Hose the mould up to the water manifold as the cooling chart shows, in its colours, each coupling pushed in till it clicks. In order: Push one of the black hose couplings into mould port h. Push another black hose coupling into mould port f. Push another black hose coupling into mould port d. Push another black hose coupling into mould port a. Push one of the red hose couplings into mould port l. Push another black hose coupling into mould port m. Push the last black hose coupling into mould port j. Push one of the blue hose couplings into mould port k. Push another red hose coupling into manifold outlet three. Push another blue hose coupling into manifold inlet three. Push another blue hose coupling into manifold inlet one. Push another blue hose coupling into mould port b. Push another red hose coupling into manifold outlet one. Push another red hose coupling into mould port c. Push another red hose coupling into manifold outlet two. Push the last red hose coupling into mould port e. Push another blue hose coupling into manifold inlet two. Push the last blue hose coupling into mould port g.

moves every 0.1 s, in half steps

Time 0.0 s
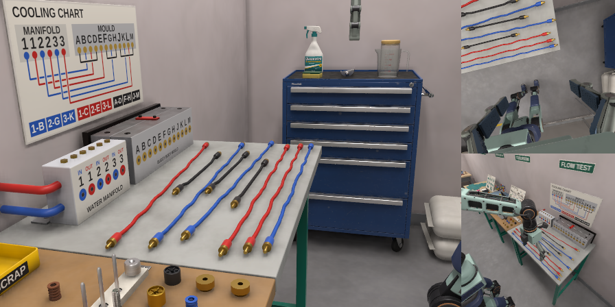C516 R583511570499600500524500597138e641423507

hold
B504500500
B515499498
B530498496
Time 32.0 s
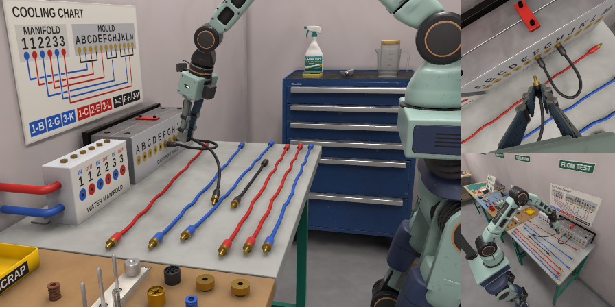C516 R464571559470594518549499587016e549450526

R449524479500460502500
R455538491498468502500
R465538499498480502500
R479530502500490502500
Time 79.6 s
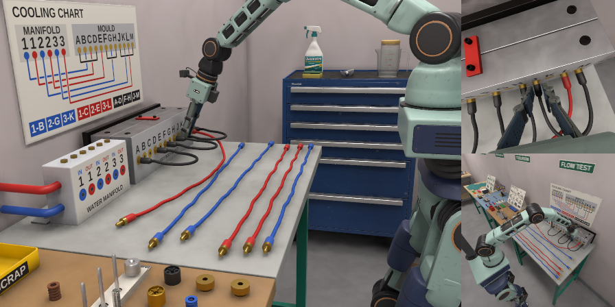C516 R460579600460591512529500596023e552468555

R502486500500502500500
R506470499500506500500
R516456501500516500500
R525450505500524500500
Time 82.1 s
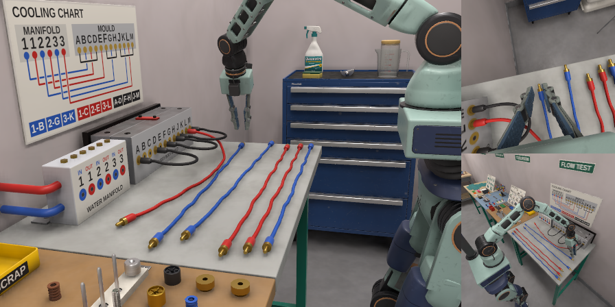C516 R505577617507594534597501478023e541464533

R499512496500502498500
R496524489
R493538484500504500500
R495546483
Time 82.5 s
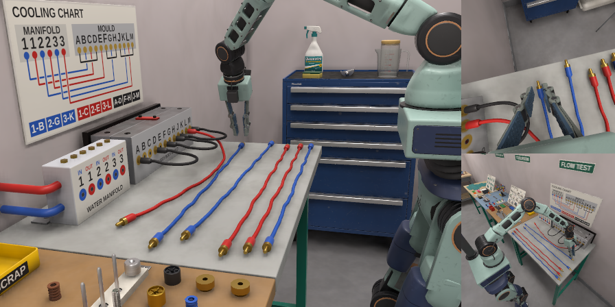C516 R504583614509594533597500475023e539467532

R497548485500504500500
R496542489
R497534495
R500526498
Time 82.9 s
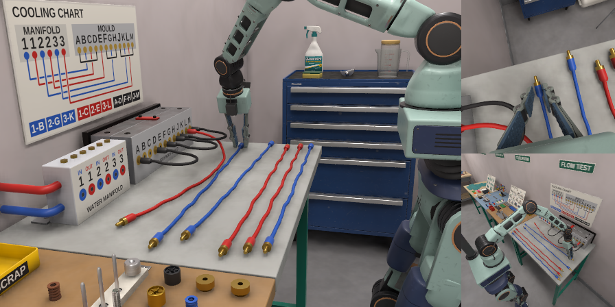C516 R503592613509594533597500474023e536473532

R500512500
hold
hold
R500504500
R500502500500500500477
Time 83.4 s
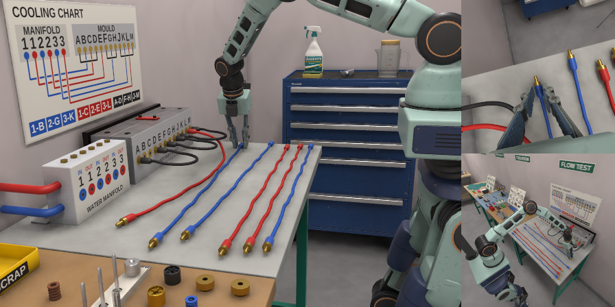C516 R503592613509594534597500474023e536473532

hold
hold
hold
R502498500
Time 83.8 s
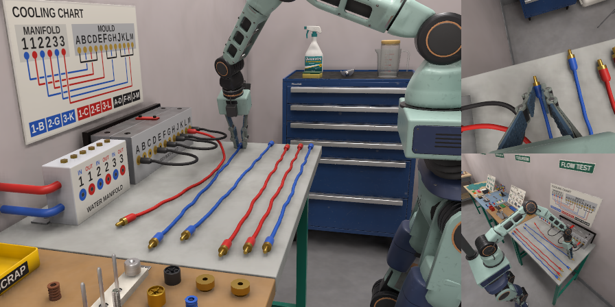C516 R503592613509594534597500474016e536473532

R502484500498498500500
R500466500500492500500
R496442499500486500500
R492426498500478500500
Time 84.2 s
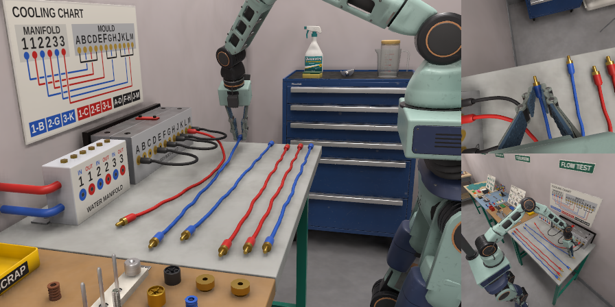C516 R503583613506594534598501482016e538468531

R480424496498464498500
R469436492498452498500
R463456492500448500500
R459472492500446500500
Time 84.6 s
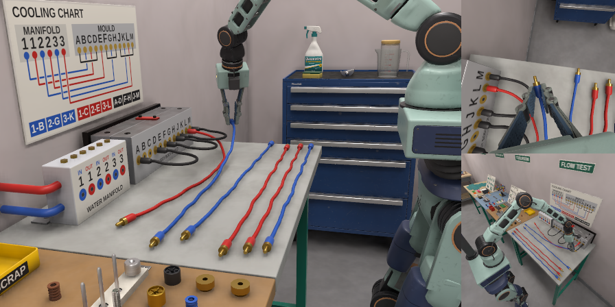C516 R497571611496594535599500513016e546456531

R457486491500444500500
R455494491500444502500
R455500489498444502500
R455500489498444502500
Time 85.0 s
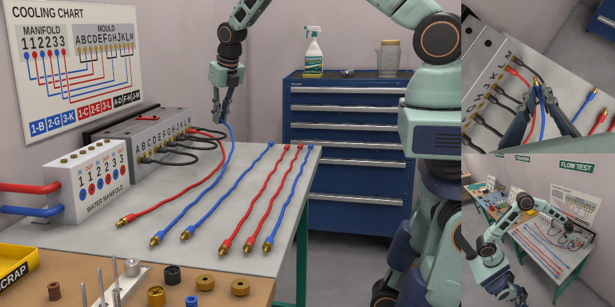C516 R486569609480594529582499558016e552454538

R455502489500444502500
R457504489500444502500
R457506489500446502500
R457510491498446500500
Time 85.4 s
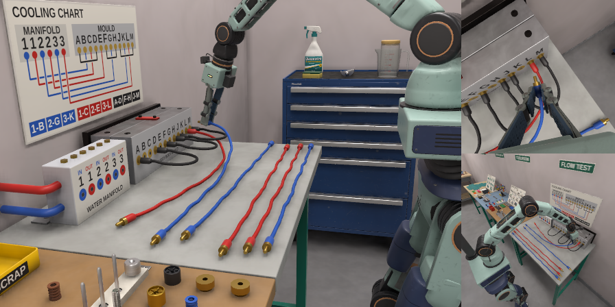C516 R476570606470594518551500586016e556457549

R458524496498454500500
R459538500500464502500
R469540504500476502500
R479532504500488502500
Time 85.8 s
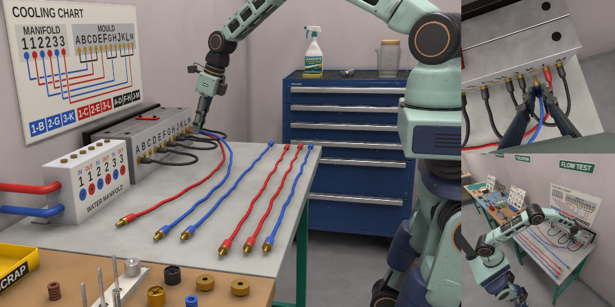C516 R468577607467594510529500596016e555467558

R489518502
R496506501502498500500
hold
hold
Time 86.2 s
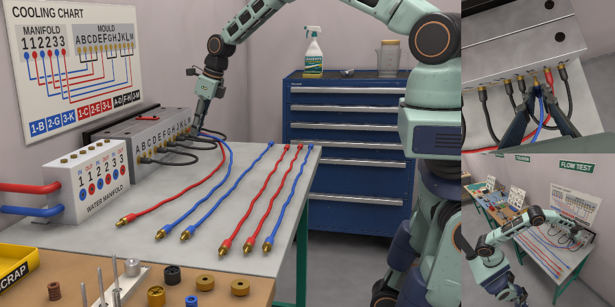C516 R467579607466593510528500596016e555469558

hold
hold
R498500500
R494500499500500502500
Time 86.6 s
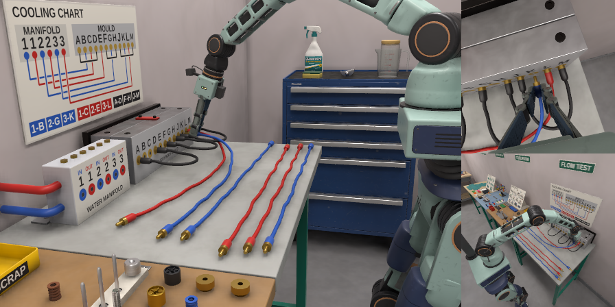C516 R467579607466593510528500596016e554470558

R490500500
R487500503
R487500503
R487500503
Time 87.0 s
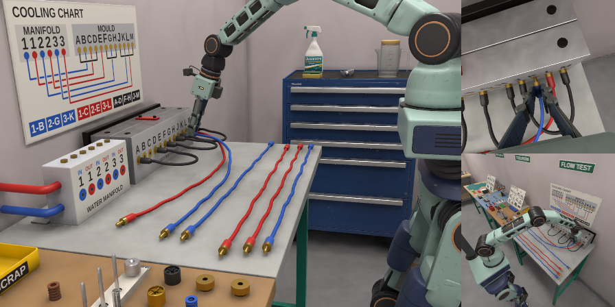C516 R465579607465593510528500596016e553471559

hold
R494500501
hold
hold
R485498503
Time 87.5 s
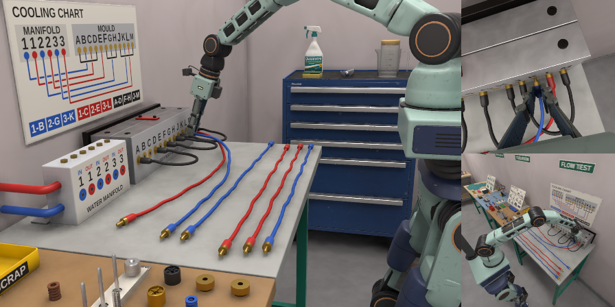C516 R464579607466593510528500596016e553472558

R476496505502500502500
R470496508
R472494507
R472496507503500507500
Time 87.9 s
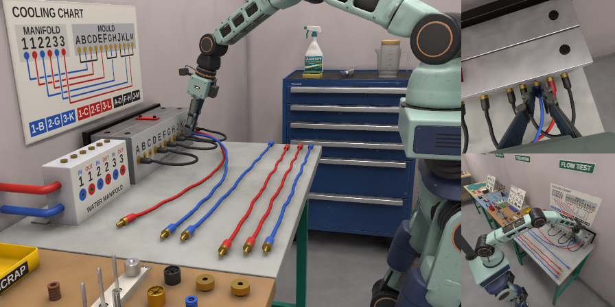C516 R462579608467594510528500596016e551475558

R478496506
R489496502501500504500
R496498501
R502500498
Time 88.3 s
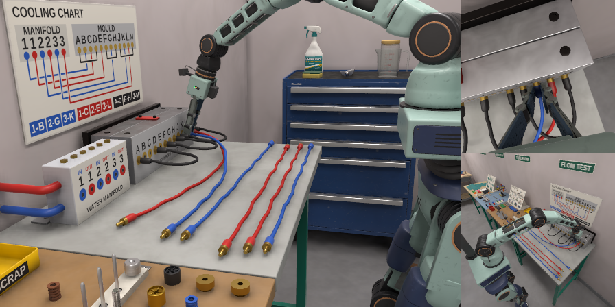C516 R462579608466593510528500596016e551475558

R505500497
R507500497500500500500
hold
hold
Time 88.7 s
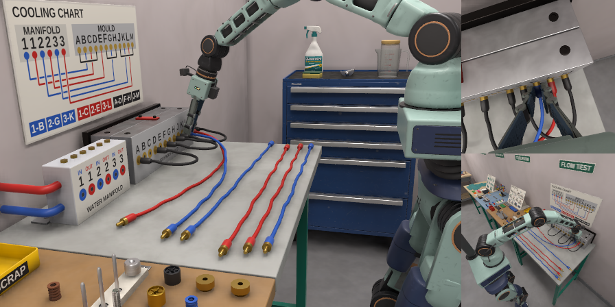C516 R462579608465593511528500596016e552473558

hold
hold
hold
R507500497498500498510
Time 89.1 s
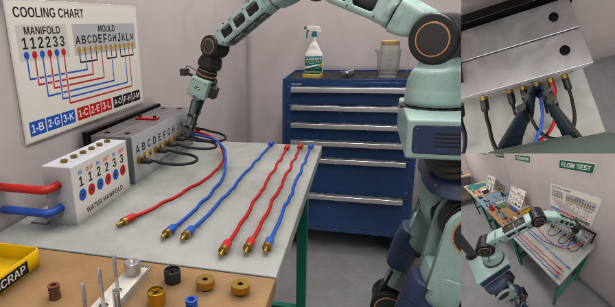C516 R462579608465593511528500596016e552473558

R507500497498500498507
hold
hold
hold
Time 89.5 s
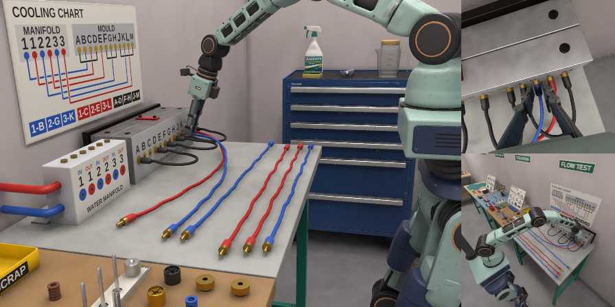C516 R463579608465593510528500596023e552473558

R502490500500498500500
R504476499500496500500
R505460485500490500500
R505450466500484500500
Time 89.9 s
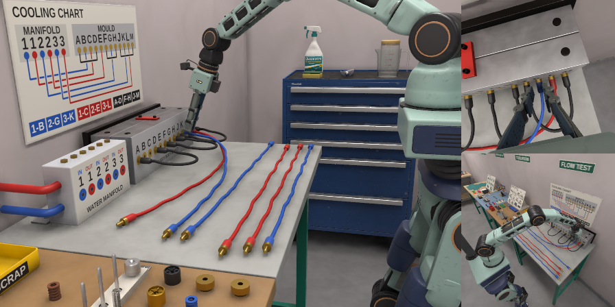C516 R463572605465593508523500597023e554470558

R497458434500478500500
R489478402498472498500
R481494382498468498500
R480500378500468500500
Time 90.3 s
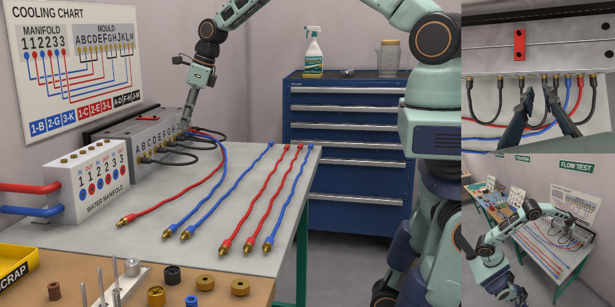C516 R461568587464593502505500600023e556461553

R481500374500466500500
R483500374498466498500
R482500376498468498500
R480502376498466500500
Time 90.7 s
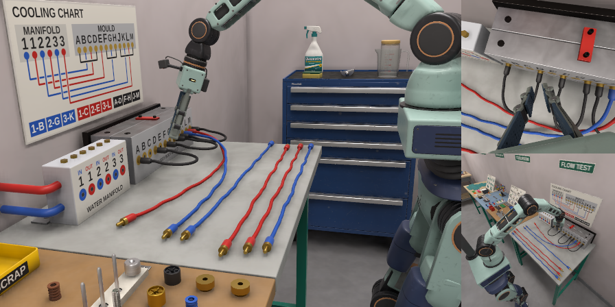C516 R457568559466594493479499598023e554457545

R481500374498466500500
R482500378500468500500
R481500374500468500500
R483502374498466500500
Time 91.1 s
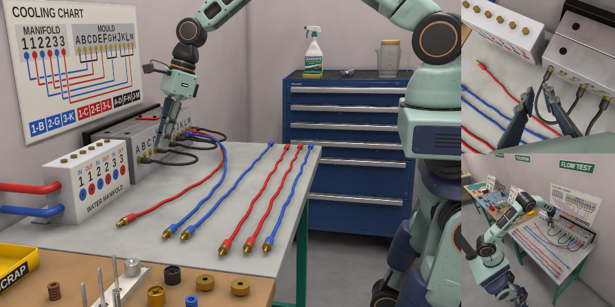C516 R453568528469594484453499588023e549456538

R482502376498466500500
R482502376500468498500
R481504374500468500500
R482510376500466500500
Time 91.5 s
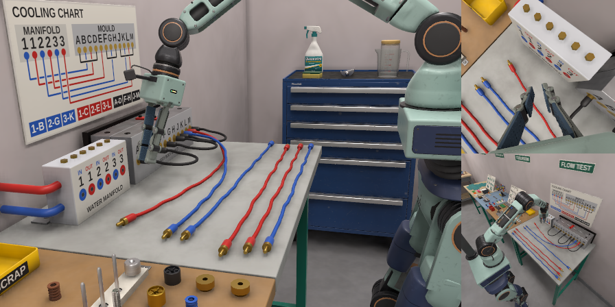C516 R449569500475594477432500573023e543460529

R483518382500468500500
R482526386500470500500
R486530399500474500500
R489526416498478500500
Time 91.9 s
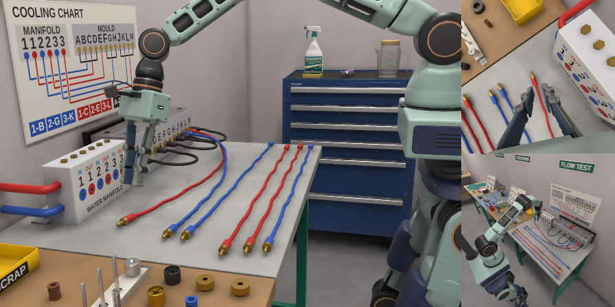C516 R445575476481594472417500556023e534469519

R492520437498484502500
R492514458500488502500
R497506477
R500502490
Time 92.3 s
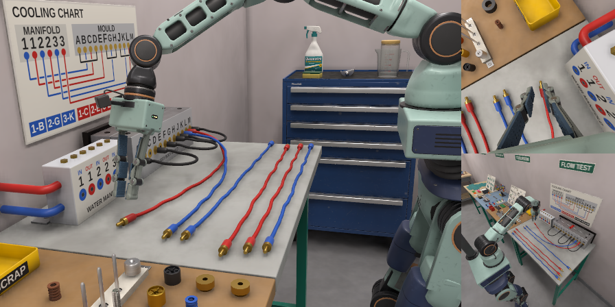C516 R444577468483594471413500550023e531474514

R500500500
hold
hold
hold
R499510504
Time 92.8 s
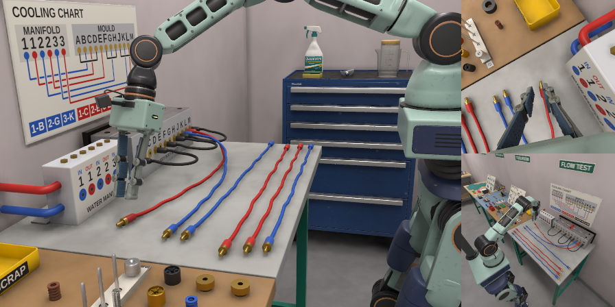C516 R444577468483594471414500550023e531474514

R500524508500502500500
R500538512500504500500
R499546514500506500500
R500546510
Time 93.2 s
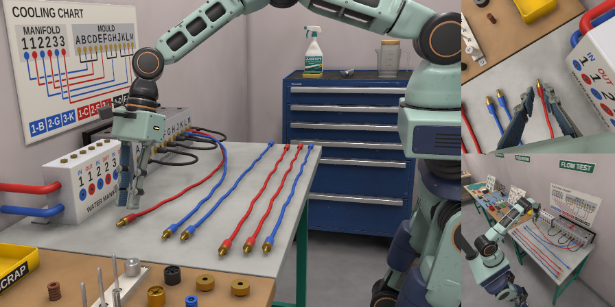C516 R444585470482594471415500553023e530478515

R501540506500502500500
R501532504
R500524500
hold
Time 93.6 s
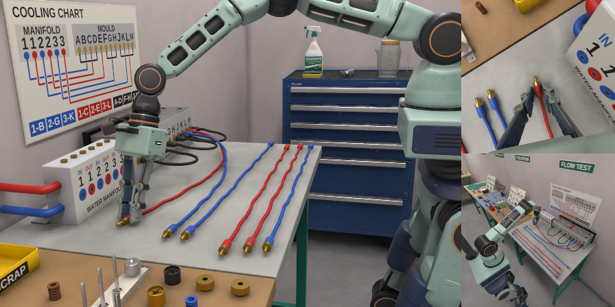C516 R444592471482594471415500553023e528482515

hold
R500508500
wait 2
R500504500
R500502500500500500490
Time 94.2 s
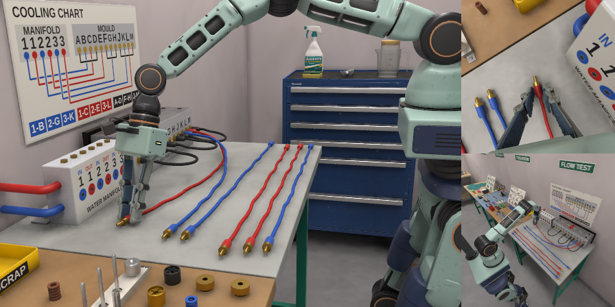C516 R444592471482594471415500553023e528482515

R500502500500500500490
R500502500500500500490
R500500500500500500483
hold
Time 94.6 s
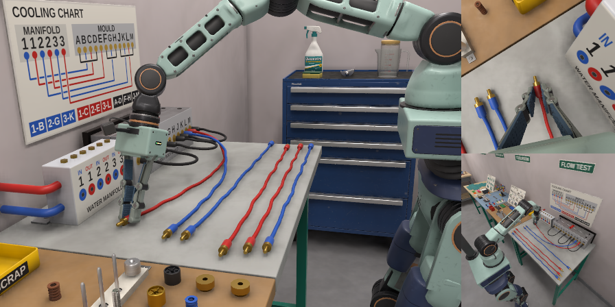C516 R444592471482594471415500553016e528482515

hold
R500498500
R500486500500504500500
R500466500500508500500
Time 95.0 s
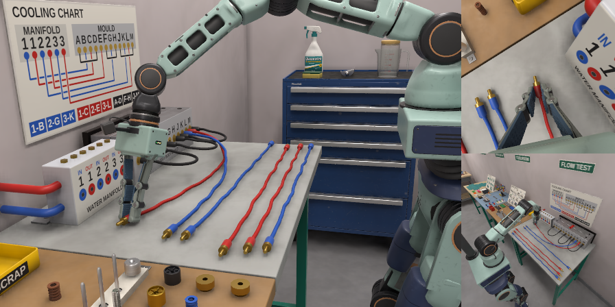C516 R444591471482594471416500554016e529481515

R500442502500512500500
R500428510500518500500
R502426529500532498500
R503432546500546498500
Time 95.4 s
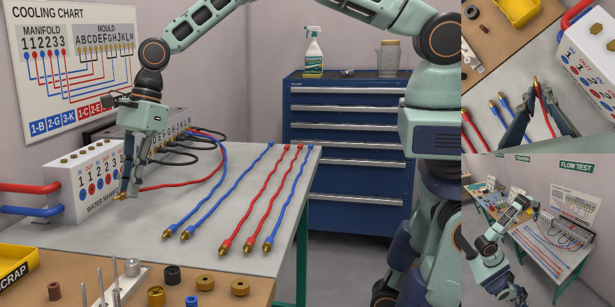C516 R444576474477594475426500567016e534468514

R504452558502552498500
R505474564502554498500
R505488564500556500500
R505496566502554500500
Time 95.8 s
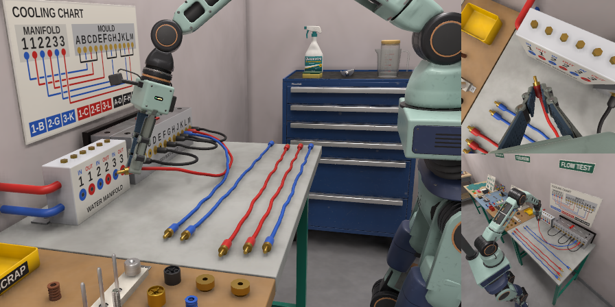C516 R446569488469594486459500591016e540457512

R507502567502554498500
R507504565502554498500
R505504564502554498500
R502508562500552498500
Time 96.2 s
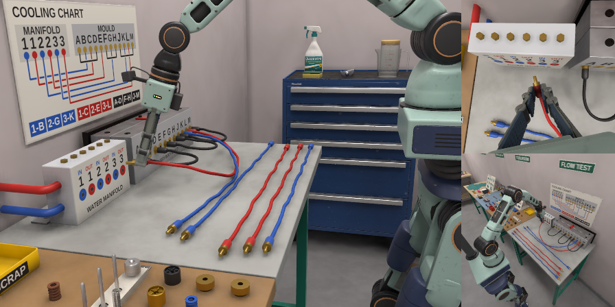C516 R447570503467594500500500600016e542454506

R492522551500544500500
R482538537502532500500
R479540522502520500500
R482532509502510500500
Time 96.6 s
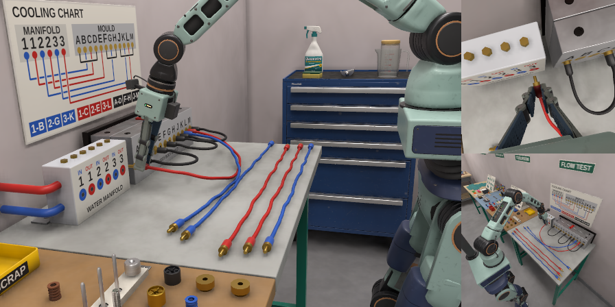C516 R444577511469595508526500597016e537461502

R491518502
R498504502500502500500
hold
hold
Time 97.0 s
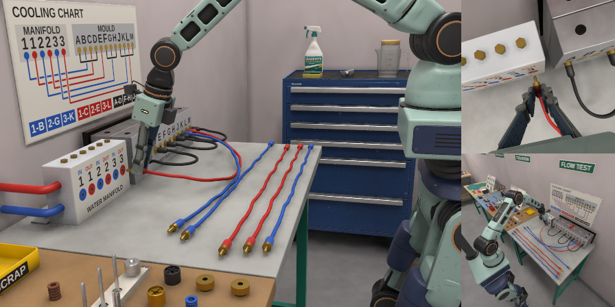C516 R443579512469595509528500596016e536463501

hold
R498500500
R494500501502500502500
R489500504501502504500
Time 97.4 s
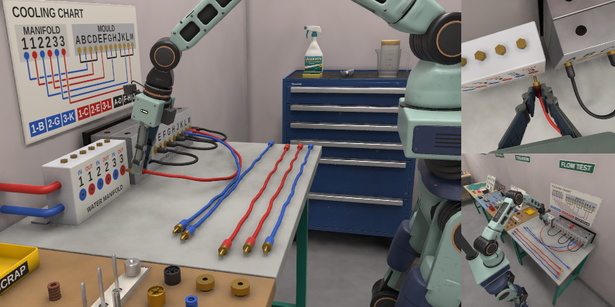C516 R442579512468594510528500596016e536463501

R489500504
R487498503
R487498503
R489500504
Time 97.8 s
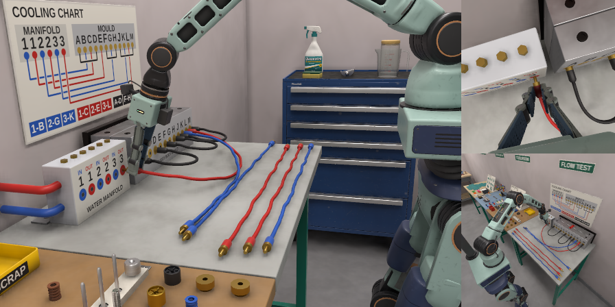C516 R439579513468594510529500596016e535465502

R491500504
hold
hold
R485498505
